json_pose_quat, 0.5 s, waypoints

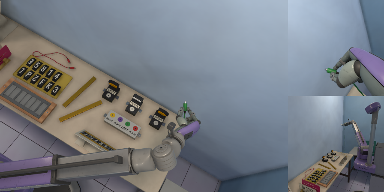R 616 -538 688, 77 47 -42, 52 -85 0, 0, tips 16 38 121, 16 60 122, 7 32 70, -8 29 64, -17 31 57. Camera 186 -455 1504, 43 8 -90, 48 -86 15
{"arm": {"position": [0.616, -0.538, 0.688], "rotation": [0.145, -0.813, -0.227, -0.516], "gripper": 0.000, "thumb": [0.016, 0.038, 0.121], "index": [0.016, 0.060, 0.122], "middle": [0.007, 0.032, 0.070], "ring": [-0.008, 0.029, 0.064], "little": [-0.017, 0.031, 0.057]}}

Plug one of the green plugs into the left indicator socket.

{"arm": {"position": [0.636, -0.529, 0.686], "rotation": [0.146, -0.815, -0.232, -0.511], "thumb": [0.019, 0.057, 0.113], "index": [0.018, 0.044, 0.117], "middle": [0.007, 0.032, 0.071], "ring": [-0.008, 0.029, 0.063]}}
